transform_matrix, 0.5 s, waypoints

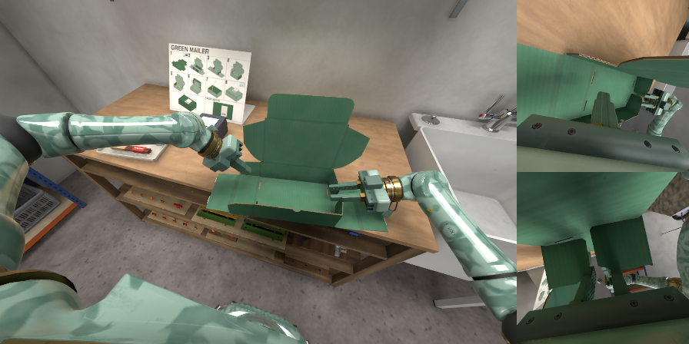R 500 -109 870, -14 93 -34, -99 -14 5, 26. L 489 158 894, 24 -61 -76, 18 -74 65, 0. Base. Head 17 50. Camera 168 23 1296, 62 19 -76, 29 -96 0
right matrix: 0.004 -0.990 -0.143 0.500 -0.340 -0.135 0.931 -0.109 -0.940 0.045 -0.337 0.870; gripper: 0.026
left matrix: 0.954 0.183 0.236 0.489 0.292 -0.739 -0.607 0.158 0.063 0.648 -0.759 0.894; gripper: 0.000
base: 0.000 0.000 0.000
head: 0.296 0.872

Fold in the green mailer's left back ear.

right matrix: 0.005 -0.990 -0.144 0.501 -0.346 -0.137 0.928 -0.109 -0.938 0.046 -0.343 0.860; gripper: 0.027
left matrix: 0.944 0.209 0.254 0.548 0.329 -0.630 -0.703 0.197 0.013 0.748 -0.664 0.854
base: 0.000 0.000 0.001
